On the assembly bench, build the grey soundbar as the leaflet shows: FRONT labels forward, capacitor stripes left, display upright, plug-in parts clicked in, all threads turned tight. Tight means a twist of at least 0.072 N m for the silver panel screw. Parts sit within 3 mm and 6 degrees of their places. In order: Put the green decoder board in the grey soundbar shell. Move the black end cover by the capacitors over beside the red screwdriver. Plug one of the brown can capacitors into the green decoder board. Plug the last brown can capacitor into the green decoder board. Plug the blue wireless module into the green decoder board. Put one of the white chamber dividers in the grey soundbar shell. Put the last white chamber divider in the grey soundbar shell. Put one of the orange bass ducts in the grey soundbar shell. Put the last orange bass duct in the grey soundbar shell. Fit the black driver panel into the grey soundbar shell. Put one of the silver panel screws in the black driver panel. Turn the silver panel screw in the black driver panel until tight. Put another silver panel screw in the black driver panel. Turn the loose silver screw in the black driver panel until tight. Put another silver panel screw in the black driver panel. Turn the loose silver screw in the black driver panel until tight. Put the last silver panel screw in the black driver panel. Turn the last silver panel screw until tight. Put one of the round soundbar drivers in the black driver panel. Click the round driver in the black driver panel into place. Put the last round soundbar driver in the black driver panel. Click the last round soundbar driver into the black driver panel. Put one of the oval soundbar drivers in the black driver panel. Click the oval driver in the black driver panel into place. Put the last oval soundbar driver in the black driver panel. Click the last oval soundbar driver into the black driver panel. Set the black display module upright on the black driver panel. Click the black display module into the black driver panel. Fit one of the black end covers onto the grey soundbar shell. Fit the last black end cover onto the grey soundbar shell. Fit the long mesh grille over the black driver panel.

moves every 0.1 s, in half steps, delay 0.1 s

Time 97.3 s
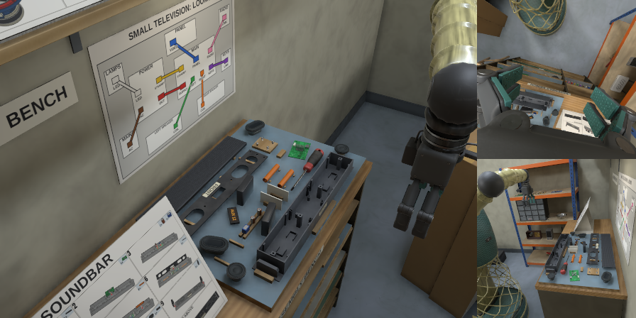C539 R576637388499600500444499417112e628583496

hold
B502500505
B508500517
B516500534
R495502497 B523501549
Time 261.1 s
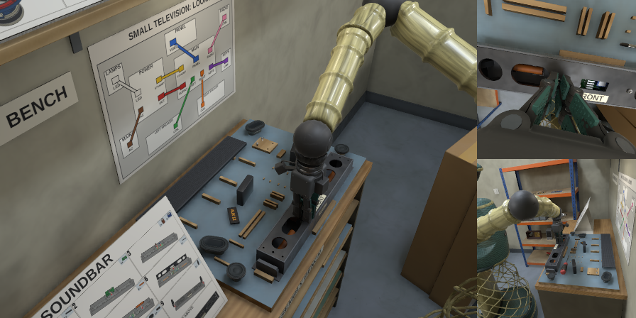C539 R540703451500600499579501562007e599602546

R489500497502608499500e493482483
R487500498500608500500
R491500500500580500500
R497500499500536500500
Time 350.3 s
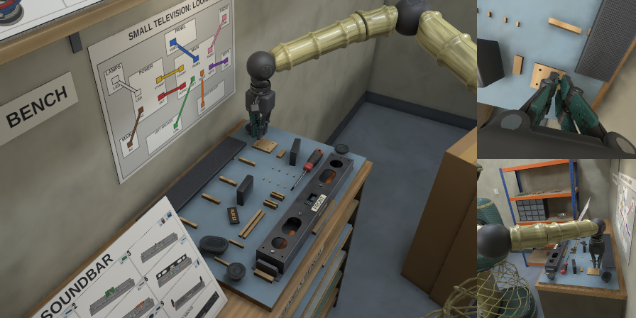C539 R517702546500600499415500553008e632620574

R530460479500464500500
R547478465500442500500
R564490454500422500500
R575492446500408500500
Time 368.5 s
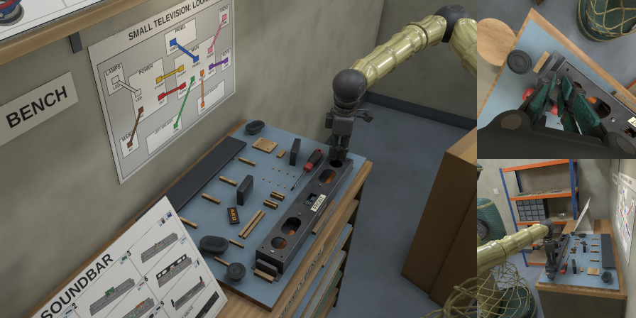C539 R574703512500600500497500400015e668633586

R502500487498398501485
R502500492500434500500
R500500496500474500500
R499500498
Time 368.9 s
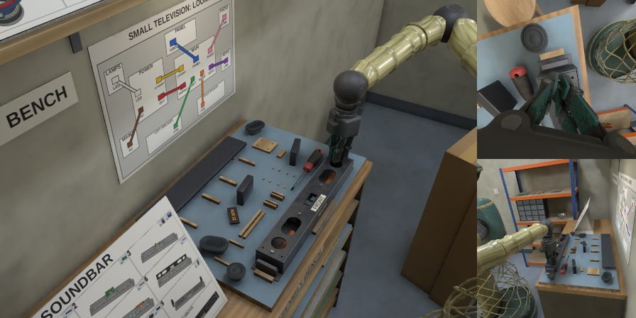C539 R574703511500600499546499411008e667632586

R499500498500506500500
R499500503500542500500
R497500506500582500500
R498500508502602499500
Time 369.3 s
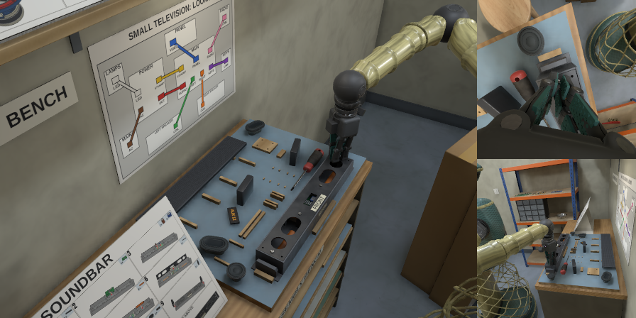C539 R574703512500600499507499400008e668632586

R500500509502606499500
R503500510502608499500e511510503
R505500509500608500500
R507500508500608500500
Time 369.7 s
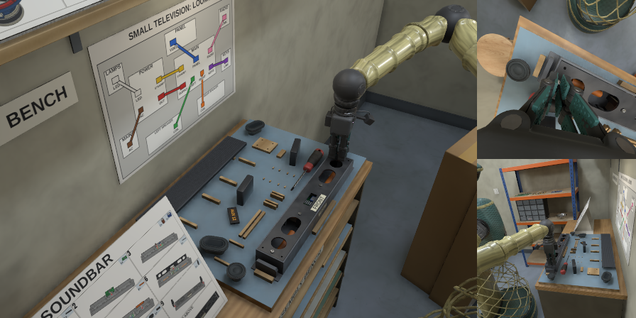C539 R575703514500600499441499420008e670634586

R508500507502604499500
R510500506502602499500
R511500503499602498500
R510500501499604498500
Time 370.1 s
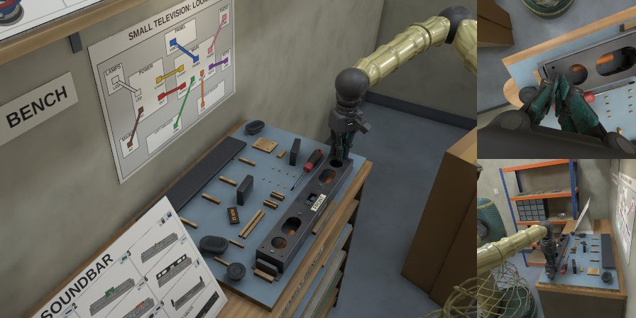C539 R576703515499600499401499484008e673634587

R511500499501602497500
R510500497499602498500e507508501
R511500494499604498500e504508500
R510500493499604498500e505504502
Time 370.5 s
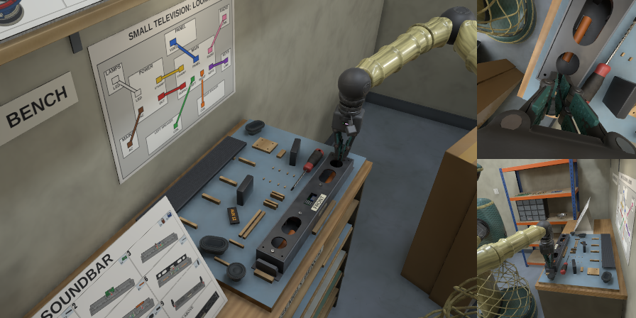C539 R579703515500600500418500557008e674635587

R507500492500602500500
R506500490499600498500
R503500489499598498500
R501500490499598498500
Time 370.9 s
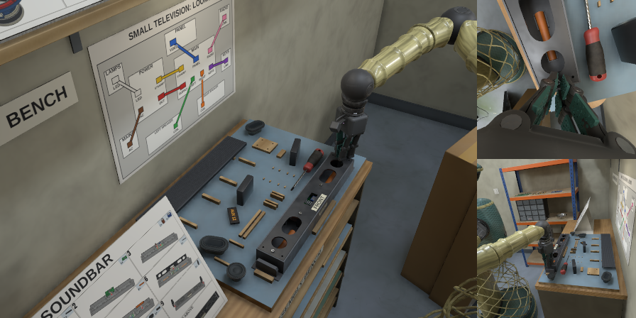C539 R580703513500600500478500598008e674634587

R501500488499600498500
R499500489500600500500e490500499
R496500488500600500500
R494500489499602498500
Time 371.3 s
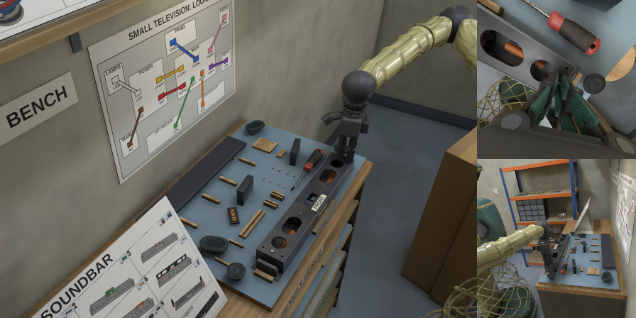C539 R579703511500600500550500587008e672633586

R493500490499602498500
R491500491500602500500
R490500494500602500500
R489500497500602500500e487498498
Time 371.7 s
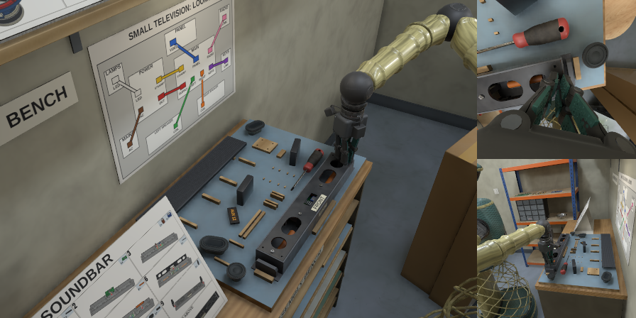C539 R578703509500600500596500528008e669631586

R490500499499604498500
R491500500499604498500
R491500500500592500500
R496500500500556500500
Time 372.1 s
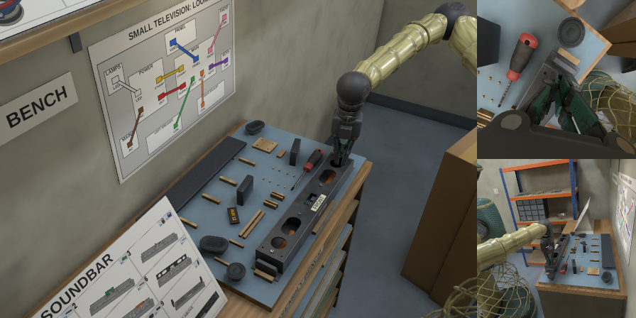C539 R576703510500600500590500456008e667630586

R497500499
hold
hold
R499500498500500500510
R499500498500500500507
